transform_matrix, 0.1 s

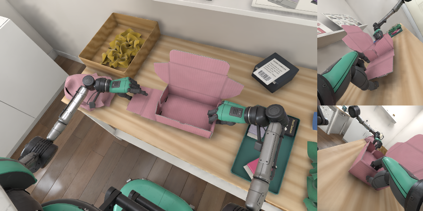R 560 -156 48, -2 38 -92, -12 92 38, 3, tips 16 41 122, 25 60 125, 5 60 125, -10 43 56, -22 42 51. L 540 194 47, 22 -53 -82, -31 76 -57, 46, tips 15 -5 124, 15 -89 125, 6 -43 74, -10 -40 66, -21 -39 60. Base. Camera 273 -211 776, 32 36 -88, 46 -87 -19
right matrix: -0.993 -0.115 -0.016 0.560 -0.113 0.916 0.385 -0.156 -0.030 0.384 -0.923 0.048; gripper: 0.003; thumb: 0.016 0.041 0.122; index: 0.025 0.060 0.125; middle: 0.005 0.060 0.125; ring: -0.010 0.043 0.056; little: -0.022 0.042 0.051
left matrix: -0.924 -0.314 0.218 0.540 -0.383 0.760 -0.526 0.194 -0.001 -0.569 -0.822 0.047; gripper: 0.046; thumb: 0.015 -0.005 0.124; index: 0.015 -0.089 0.125; middle: 0.006 -0.043 0.074; ring: -0.010 -0.040 0.066; little: -0.021 -0.039 0.060
base: 0.000 0.000 0.000

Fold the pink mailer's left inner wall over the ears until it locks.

right matrix: -0.994 -0.113 -0.010 0.559 -0.110 0.938 0.329 -0.152 -0.027 0.328 -0.944 0.048; gripper: 0.000; thumb: 0.016 0.069 0.108; index: 0.022 0.044 0.118; middle: 0.005 0.038 0.111; ring: -0.010 0.042 0.056; little: -0.021 0.041 0.051
left matrix: -0.923 -0.315 0.219 0.540 -0.384 0.759 -0.526 0.181 -0.001 -0.570 -0.822 0.048; thumb: 0.015 -0.005 0.123; little: -0.021 -0.039 0.059
